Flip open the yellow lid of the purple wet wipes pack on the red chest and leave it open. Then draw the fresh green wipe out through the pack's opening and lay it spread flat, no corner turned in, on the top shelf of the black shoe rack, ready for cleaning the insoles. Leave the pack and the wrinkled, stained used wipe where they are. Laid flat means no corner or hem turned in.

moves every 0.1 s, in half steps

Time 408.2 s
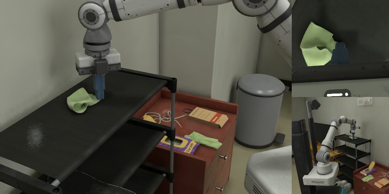C528 R467609459497600499594503535000e559536446

R549502514
R549502514
R549502514
R549502514
R549502514
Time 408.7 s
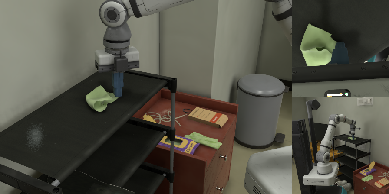C528 R479609463497600499594504535000e570528447

R547502512
R541502511
R525502507
hold
hold
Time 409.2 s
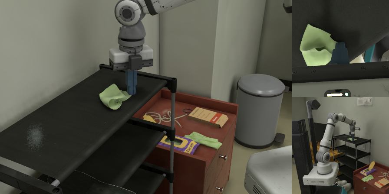C528 R487609465497600499594504535000e576525447

R500496500500494500500
R496490499500490502500
R487490494500492502500
R479494489
R481502490
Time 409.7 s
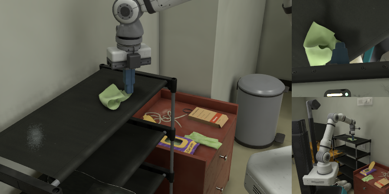C528 R485608464496600499592504539000e575525446

R491508495
R498508500
R498506500500500500512
R494504497
R491502495500500500524
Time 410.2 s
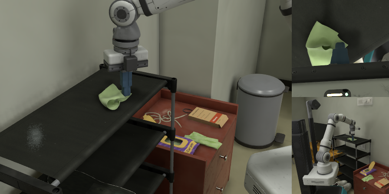C528 R483609463496600499592504539000e573526446

R487502494
R487502494498500500527
R487504494
R487504494500500500521
R489504495
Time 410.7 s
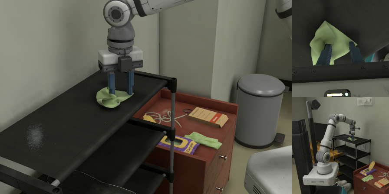C528 R480609462496600498592504539044e571528446

R489504495500500498516
R487504494500500498500
R485504494500500498515
R485504494
R487504494500500500515
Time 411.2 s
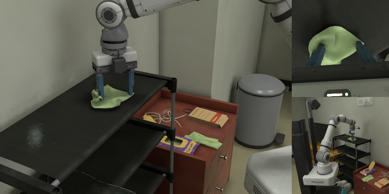C528 R476609460498600499592502539072e567530446

R487504494500500500500
R487504494500500500516
R487504494500500500500
R487504494500500500515
R487504494
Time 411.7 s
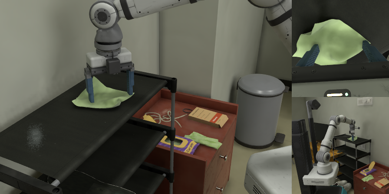C528 R473609459499600500592501539105e564532445

R487504494
hold
hold
hold
hold
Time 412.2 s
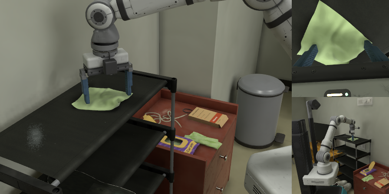C528 R471609458499600500592501539108e562534445

hold
hold
R496472499500500502496
R494440501
R487414506500500500500
R480410512
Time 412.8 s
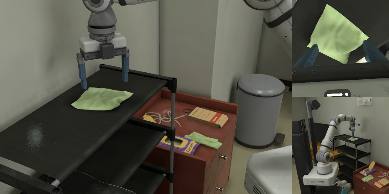C528 R469596459499600500592501539104e563533445

R474410515
R474414515500500498500
R476428513
R481446510
R489468505
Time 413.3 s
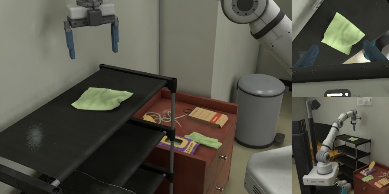C528 R464578462499600500592501539104e554541447

hold
hold
hold
R509514495500488500460
R517526490500474500460
R524532485500466500460
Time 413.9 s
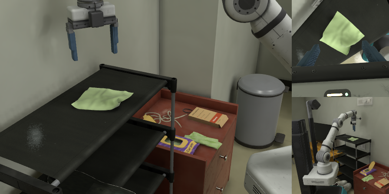C528 R465580461500600500588500547093e555540447

R524536485500464500460
R524538483500464500500
R524538483500464500500
R524538483500464500500
R526538485500462500500
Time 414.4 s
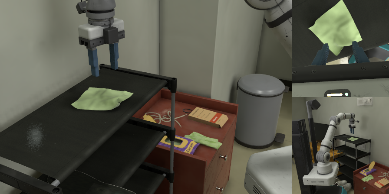C528 R472590457500600500569500573053e564533444

R526538485500462500500
R524538483500464500500
R524538483500464500500
R522538485500466500500
R518540488500474500500
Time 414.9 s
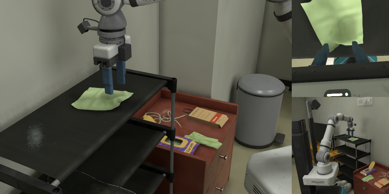C528 R478600453500600500541500591053e569528442

R511544491500484500500
R504542497500492500500
R502536498500498500512
R499522496
R495508489500500500524
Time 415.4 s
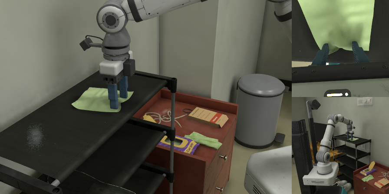C528 R479609452500600500534500594057e569529442

R494504487
R496504487500500500525
R496504485
R496504485
R497504492
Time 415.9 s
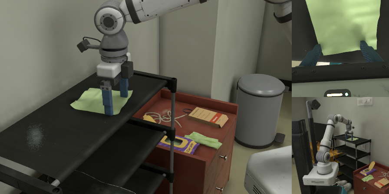C528 R478609448500600500534500594090e568529441

hold
hold
R496470499498500500514
R489436505498502500500
R475410519500504500500
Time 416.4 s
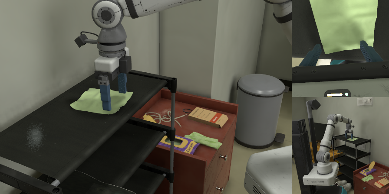C528 R477603448500600500534500594091e568529441

R460410529500506500500
R451412534500508500500
R451416534500508500500
R458428529
R469446522500504500500
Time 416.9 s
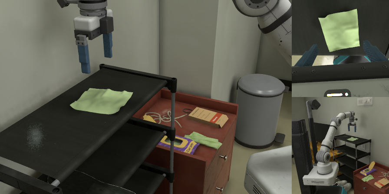C528 R466581456500600500539500592104e557538445

R482470512
R493490505
hold
hold
R496510498500512500460
